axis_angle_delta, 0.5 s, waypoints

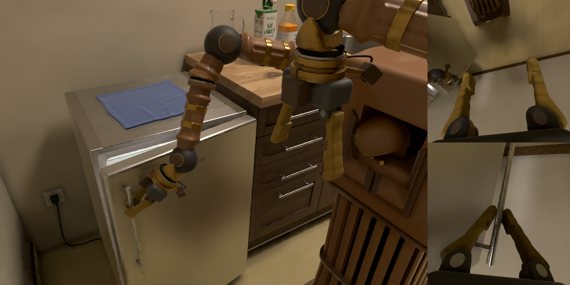R 617 -350 743, 66 -26 -70, 36 93 0, 11. L 425 43 1083, 0 0 -100, 0 100 0, 100. Camera 744 334 1343, -42 -75 -51, -87 49 0

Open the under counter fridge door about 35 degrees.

right position: -4.8 11.9 0.0; rotation: 0.01 0.01 1.00 14.2; gripper: 0.0
left position: -0.1 0.0 0.0; rotation: -0.16 -0.98 -0.11 0.1
